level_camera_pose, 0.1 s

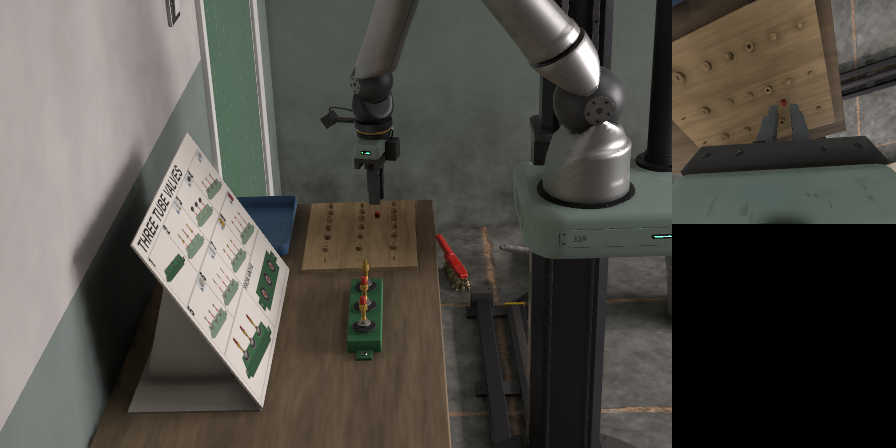R 27 839 1918, 0 100 0, 29 0 96, 17. Base. Camera 893, -2 42 91, 100 6 0
R507710730500600500529500596017 B500500500

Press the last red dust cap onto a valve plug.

R507710729500600500529500596017
